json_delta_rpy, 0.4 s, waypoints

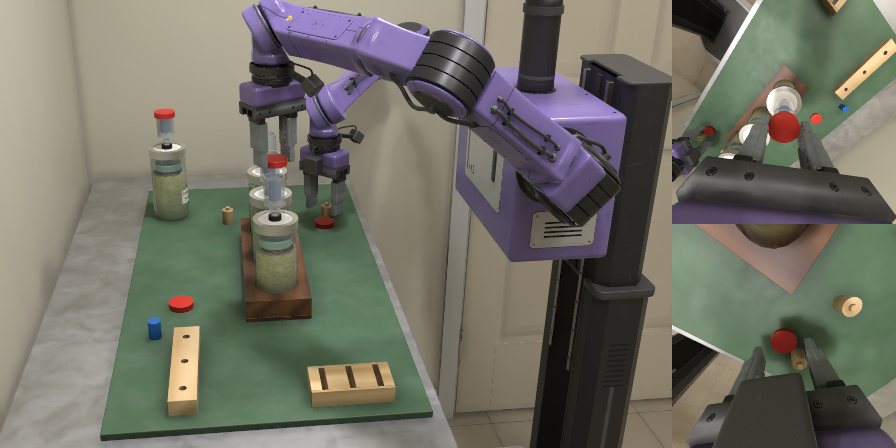R 371 -281 59, 0 0 -100, 69 -72 0, 58. L 496 43 284, 0 0 -100, 87 49 -1, 41. Base. Camera 584 1337 735, -13 -91 -40, -99 14 1

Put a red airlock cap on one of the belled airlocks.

{"right": {"position": {"x": -0.2, "y": 0.3, "z": 0.6}}, "left": {"position": {"x": 0.3, "y": 0.4, "z": -2.2}, "grip": 0.38}, "base": {"forward": 0.1, "left": 0.0, "turn_left": 0.0}}
